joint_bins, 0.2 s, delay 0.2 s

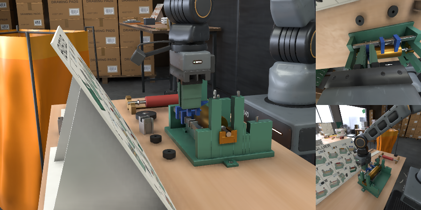R joints -30 22 103 0 55 30, 444 225 111, -1 -1 -100, 0 -100 1, 9. Torso joints 428. Base. Camera 675 927 297, -22 -94 -25, -97 23 -3

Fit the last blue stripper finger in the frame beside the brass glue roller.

128 128 128 128 128 128 0 128 128 128 128
